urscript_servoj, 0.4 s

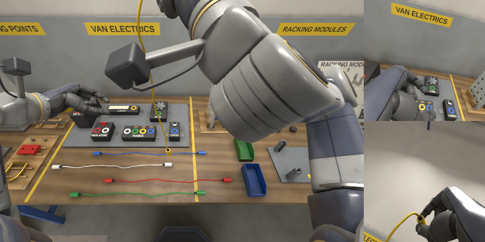R joints 13 99 -50 123 13 -91 67, 424 35 567, 85 39 -35, 35 6 93, 3, tips 15 36 125, 15 61 126, 7 45 63, -10 43 56, -22 41 51. L joints 70 53 -40 124 73 -90 63, 436 224 310, 22 -71 -66, -95 -32 2, 21, tips 15 -21 124, 15 -72 125, 6 -44 74, -10 -40 66, -21 -39 60. Torso joints 555. Base. Head 0 49. Camera 110 3 614, 66 0 -75, 0 -100 0
servoj([0.2326, 1.7221, -0.8730, 2.1544, 0.2267, -1.5901, 1.1666]) # right
rq_move(248) # right
set_thumb([0.015, 0.036, 0.125]) # right
set_index([0.015, 0.061, 0.126]) # right
set_middle([0.007, 0.045, 0.063]) # right
set_ring([-0.010, 0.043, 0.056]) # right
set_little([-0.022, 0.041, 0.051]) # right
servoj([1.2188, 0.9226, -0.6956, 2.1647, 1.2707, -1.5767, 1.0940]) # left
rq_move(198) # left
set_thumb([0.015, -0.021, 0.124]) # left
set_index([0.015, -0.072, 0.125]) # left
set_middle([0.006, -0.044, 0.074]) # left
set_ring([-0.010, -0.040, 0.066]) # left
set_little([-0.021, -0.039, 0.060]) # left
set_torso([0.555])
set_base([0.000, 0.000, 0.0000])
set_head([0.0000, 0.8484])

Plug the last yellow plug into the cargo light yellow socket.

servoj([0.2377, 1.7186, -0.8700, 2.1562, 0.2284, -1.5870, 1.1655]) # right
rq_move(255) # right
set_thumb([0.016, 0.046, 0.122]) # right
set_index([0.017, 0.051, 0.123]) # right
set_middle([0.006, 0.045, 0.063]) # right
set_ring([-0.010, 0.043, 0.057]) # right
servoj([1.2150, 0.9246, -0.6977, 2.1653, 1.2672, -1.5760, 1.0981]) # left
set_index([0.015, -0.073, 0.125]) # left
set_base([-0.031, 0.097, -0.0049])
